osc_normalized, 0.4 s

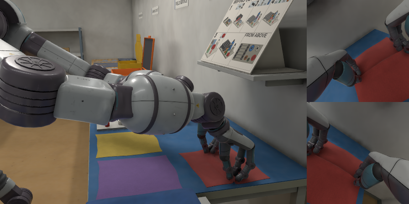R 881 -380 22, -2 0 -100, 100 4 -2, 0, tips 22 46 155, 31 68 156, 6 66 156. L 871 -184 21, -3 0 -100, -100 -3 3, 0, tips 21 -51 153, 30 -73 155, 6 -64 154. Base. Camera 512 -1118 455, 16 96 -25, 99 -17 -2

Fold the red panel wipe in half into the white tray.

[0.000, 0.000, 0.000, 0.000, 0.000, 0.000, 1.00, 0.004, 0.039, -0.016, -0.005, -0.024, -0.013, -0.001, -0.006, -0.005, 0.000, 0.000, 0.000, 0.000, 0.000, 0.000, 1.00, 0.000, -0.018, -0.006, 0.000, 0.014, -0.006, 0.000, 0.009, -0.001, 0.000, 0.000, 0.000]
